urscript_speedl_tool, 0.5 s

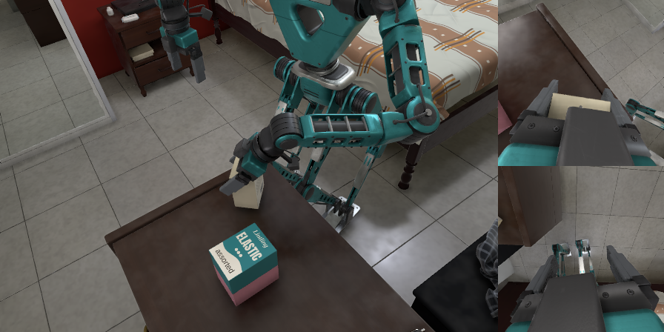R -221 538 868, 0 100 0, -72 0 69, 94. L -106 658 581, -64 75 14, 21 0 98, 84. Camera 749, -7 73 68, 100 10 0

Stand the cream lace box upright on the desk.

speedl(in_tool([0.000, 0.000, 0.000, 0.00, 0.00, 0.00]), a=5) # right
rq_move(0) # right
speedl(in_tool([-0.021, 0.001, 0.022, 0.00, 0.00, 0.00]), a=5) # left
rq_move(30) # left
